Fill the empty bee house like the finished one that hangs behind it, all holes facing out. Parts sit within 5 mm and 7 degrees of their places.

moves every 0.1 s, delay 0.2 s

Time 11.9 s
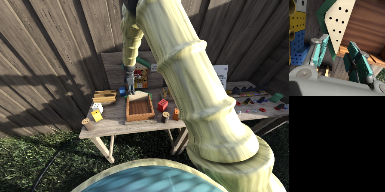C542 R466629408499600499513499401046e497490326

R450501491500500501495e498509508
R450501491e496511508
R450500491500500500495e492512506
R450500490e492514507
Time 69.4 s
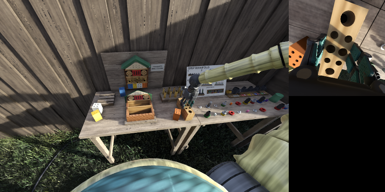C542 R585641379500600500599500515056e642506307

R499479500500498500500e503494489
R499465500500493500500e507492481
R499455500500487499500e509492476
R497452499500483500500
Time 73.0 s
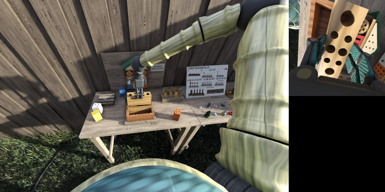C542 R490615382495600500488499599056e590498342

R499505499
R500504500
R500504500
R500504500
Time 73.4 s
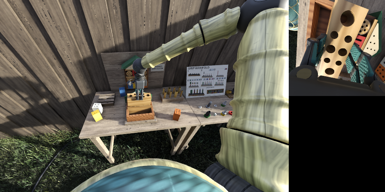C542 R490617382494600500488499599056e590499343

R499504499
R499504499
R501503500
R502502500
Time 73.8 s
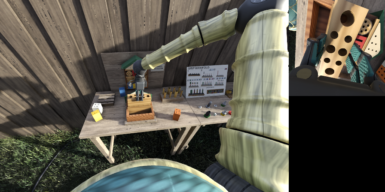C542 R490620382494600500488499599056e589500344

R501503500
R500504499500500499500
R499504499
R499503500
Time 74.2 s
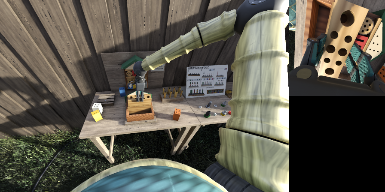C542 R491622382494600500488499599056e588500344

R499501500
hold
hold
R498504499501500497500e490500503
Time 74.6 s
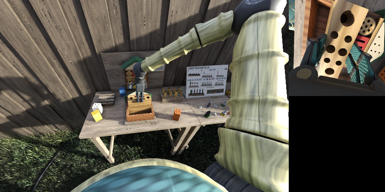C542 R491623382495600500488499599056e587501345

R496510499501500495500e481501506
R496519499501500496500
R498524499
R500520499
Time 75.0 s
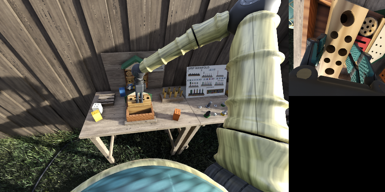C542 R489626382500600501488499599056e581501347

R501512499
R500505500
hold
hold
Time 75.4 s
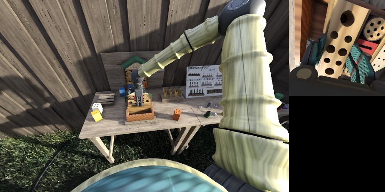C542 R489634382500600501488499599056e578503349

hold
hold
hold
R499499499500500500510
R500499499500500500507
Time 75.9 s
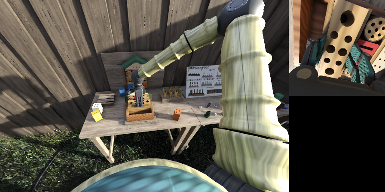C542 R489635382500600502488498599056e578503349

R500499500
hold
hold
hold
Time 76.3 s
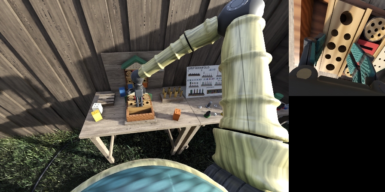C542 R489634382500600502488498599063e578503349

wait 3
R500501499
hold
R500500500
hold
R500498500
R500494500500503499500
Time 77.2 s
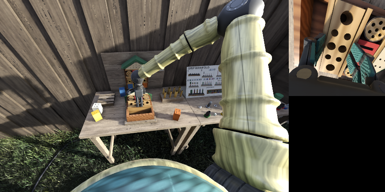C542 R489635382500600502488499599063e578503349

R499489500500507499500e501495496
R495489502500512500500
R492493505500516500500
R488496508500518499500
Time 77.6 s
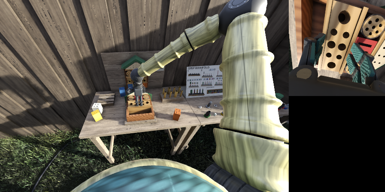C542 R489631383501600501499499600063e578501348

R486498509500519499500
R486499509501519500500
R486499508501519500500e481497501
R486499509501518500500
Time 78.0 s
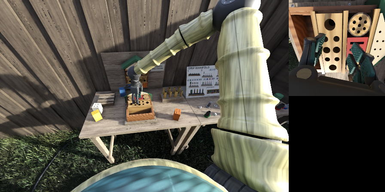C542 R484630386502600501527498596063e569498348

R485500510500518499500
R485499510501519499500
R485499509501519500500
R485499509501519500500e480499501
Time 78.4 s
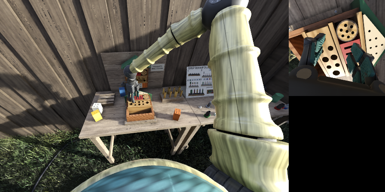C542 R477630390503600501552498585063e559497348

R486500510501518500500
R485501510501518500500
R485500510501519500500
R484499509501519499500
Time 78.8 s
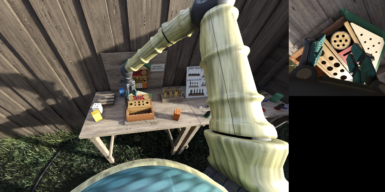C542 R472630394503600501572497570063e553497348

R485499510501518499497
R485500510501518500500e480501499
R485500509502519500500e481502499
R486500510502519500500e479502498
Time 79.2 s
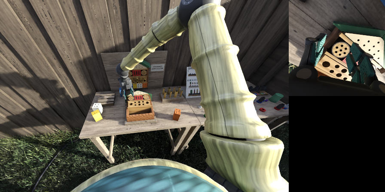C542 R465630398504600501588496547060e542496348

R486500510501518500500e478502497
R485500509501518500500e478502497
R485500510501519500500e478502497
R486499510502519500500e479503498
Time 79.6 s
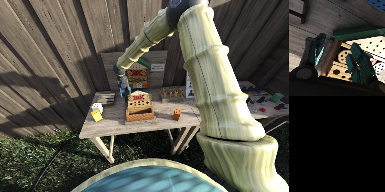C542 R459630403505600501598495520060e533497347

R488499511502519499500
R488499511502519499500
R489500512502518500500
R490500513501518500500
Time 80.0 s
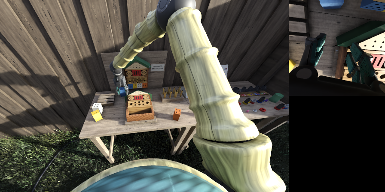C542 R452630408506600502599494488060e522499346

R491500514501519500500
R492500514502519500500
R493500514502518500500e487507500
R493499514502518500500e488508501
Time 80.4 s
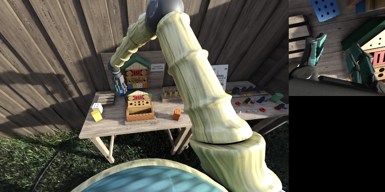C542 R449630414507600502592494460060e514502345

R495499516502519500500
R496500517502519500500
R497500516502518500500
R498500517502518500500
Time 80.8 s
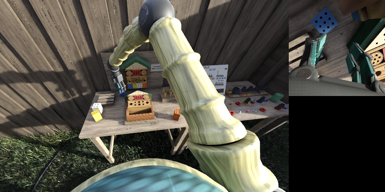C542 R446630421508600502577495436060e508505345

R497500517502518500500
R498500517502519499500
R498501515502518500500e490511503
R498502515502518500500e492511503
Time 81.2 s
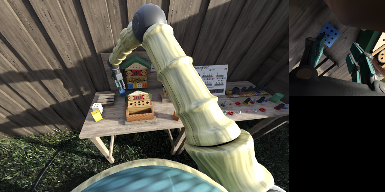C542 R445630427508600502559497419060e504508346

R499502514502518500500e491511502
R499504509502514500500e492509501
R498504505502509500500
R499501502501505500500
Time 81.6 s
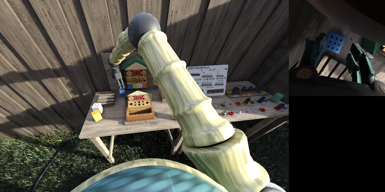C542 R445631434509600502533499406060e499514347

hold
hold
hold
R500506500
R501512499
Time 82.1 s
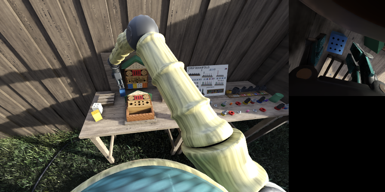C542 R445632434509600502529499404060e498515347

R501515499
R500515500
R500513500
R500511500
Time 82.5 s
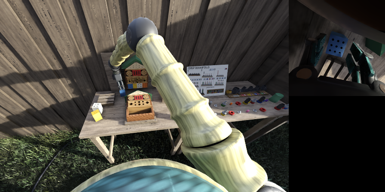C542 R445637434509600502529499404060e498518348

R500507500
hold
hold
R500500499500500500472
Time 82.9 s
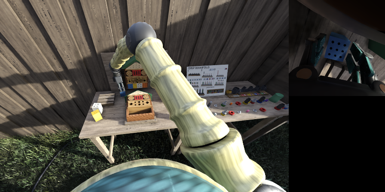C542 R445641434509600502529499404061e497520349

hold
hold
hold
hold
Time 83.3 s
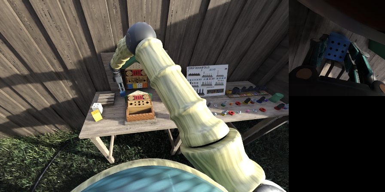C542 R445641434509600502529499404045e497520349

hold
R499490499
R498478497
R494462491e503475488
R491453483e503468483
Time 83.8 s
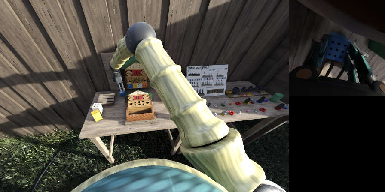C542 R445638434509600502529499404045e497517347

R491451476500498500500e503463478
R494454472500495500500e506462477
R502463468499489500500
R510476466498484500500
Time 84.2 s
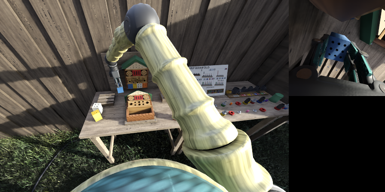C542 R442622428509600503530500405045e498506341

R515488467498481501500
R518495469499480501500
R518499470499481500500e526478492
R518499470499481500500e526482493
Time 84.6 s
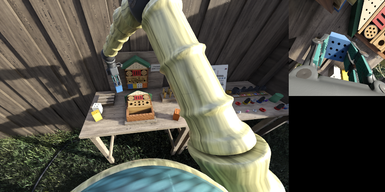C542 R445611412507600504553500416045e508488331

R518499471499481500500e526483493
R518500471499481500500
R517499471499481500500
R517499471499481500500
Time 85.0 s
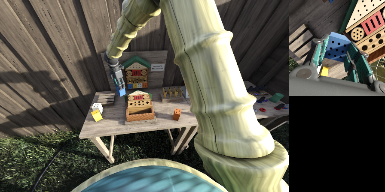C542 R452610401506600506573500432045e517481328

R517499471500481500500
R518500471500481500500e527488493
R518500471500481500500e528489494
R518499472500482500500e526490493
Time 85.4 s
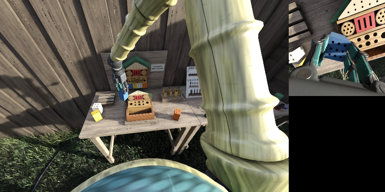C542 R461610387503600507591500459045e530474323

R518499471500482500500
R517500470500481499500
R517501471500481499500
R516502474500482500500
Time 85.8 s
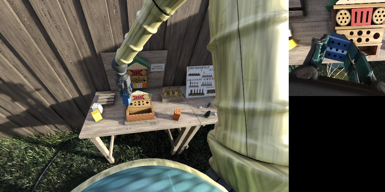C542 R467610376501600509598501483045e538470320

R513505479500486500500e517497499
R509508486500491499500e508500501
R504506493500496499500
R500502498
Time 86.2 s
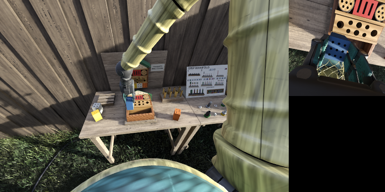C542 R474612365499600510600500508045e546467318

R499499500500500500500
hold
R500500500
R499504500
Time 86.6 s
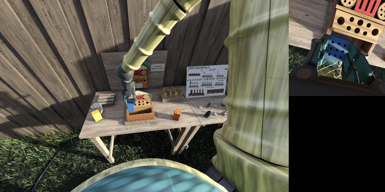C542 R475613363500600510599499512045e546467318

R499508499
R500512500
R500515500
R500517500
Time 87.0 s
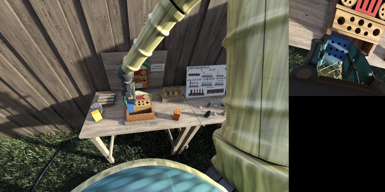C542 R475615363499600510599499512045e545468319

R500518499
R500523499
R500528499e479511511
R499529500e478512511
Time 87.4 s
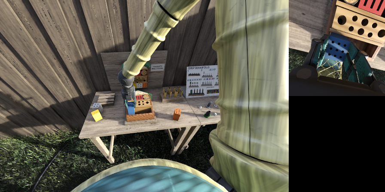C542 R475623363499600510599499512045e540470321

R499526500e480512510
R499518499e485509507
R500510499e491504503
Re495502501
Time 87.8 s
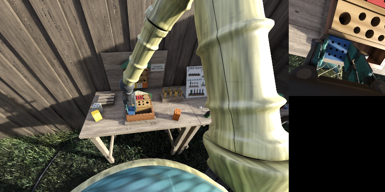C542 R475635363499600509599499512045e530475326

R500501500
R500500500
hold
R500499500501500500510
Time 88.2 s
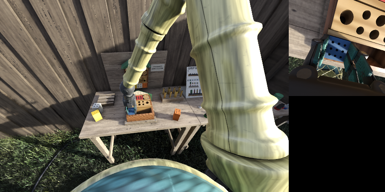C542 R475638363499600510599499512045e527477327

R500500500500500500508
R500499499500500500500
hold
R500500500
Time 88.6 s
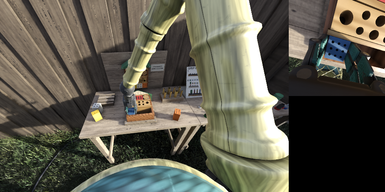C542 R475638363499600510599499512053e527477327

hold
hold
hold
R500489499
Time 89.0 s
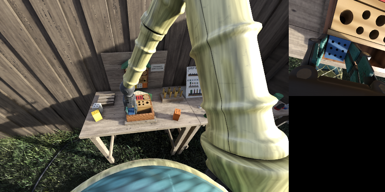C542 R475638363499599510599499512053e527477326

R503480499500501500500e522491495
R521481500499503500500e533490495
R542488501498506501500e539490495
R553495501498508501500e542492496
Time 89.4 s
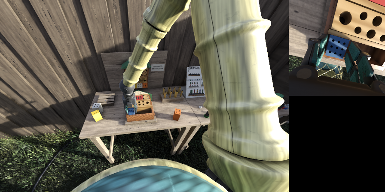C542 R476633363499599510599499511053e535473325

R555498500498508500500e542494497
R555500499498507500500e541496496
R555500500498507500500e541496494
R556500500498508499500e541498493
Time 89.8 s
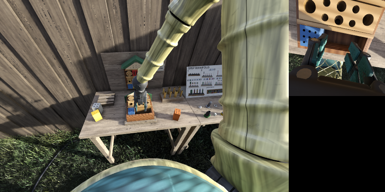C542 R499631363499600507600501500053e554471323

R557499501498508499500
R556499500498507499500
R555500500498507499500
R555500500498508499500e543502488
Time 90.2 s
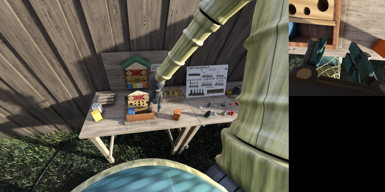C542 R523631363499600504599501489053e573470319

R555499501498508499500e544503486
R556500501498508499500e541503485
R553501501499507499500e536504485
R540503500499506499500
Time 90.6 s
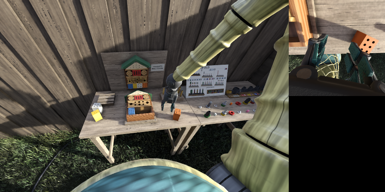C542 R545631363499600502598501479053e588471314

R527505500499504499500
R513504501
R503501501500501499500
hold
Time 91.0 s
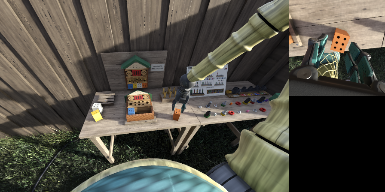C542 R563632363499600500596501470053e601474310

hold
R500505500
R500511500
R499515501
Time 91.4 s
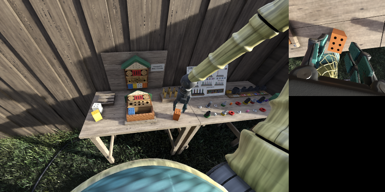C542 R564632363500600500595500470053e601473310

R499515500
R500513500
R500510500e495505510
R500506500e497503507
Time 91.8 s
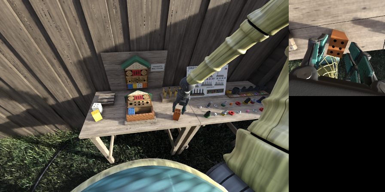C542 R564639363500600499595500470053e596476317

R499503499e498502503
Re499501501
hold
R500499500
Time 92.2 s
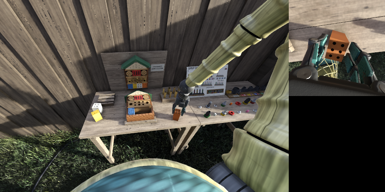C542 R564642363500600499595500470053e595477318

R500500500500500499474
hold
R499499500500500500500
hold
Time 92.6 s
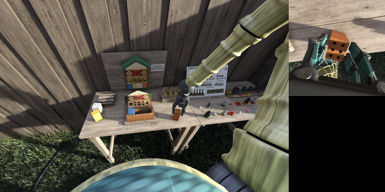C542 R564642363501600500595499470045e594477319

hold
R500500500
hold
hold
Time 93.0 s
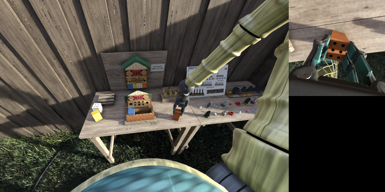C542 R564642363500600500595500470040e595477319

R500489500
R500477500500499500500e516492478
R499462499500496500500e525488466
R498451499500493500500e528486458
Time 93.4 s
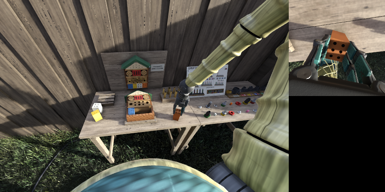C542 R564639363500600500595499470040e598475314

R491447500500491500500e524487459
R482452501500490500500e515491469
R467466503499490500500e498493489
R453481504499490500500e483496508
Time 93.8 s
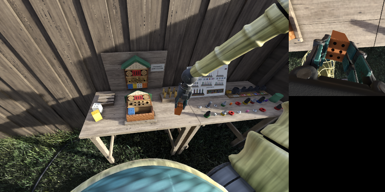C542 R561618364500600500598500480040e607469298

R445493505500491500500e472498520
R443498504500491500500e468499524
R444500503500491501500e466500525
R445501504500492501500e467502524
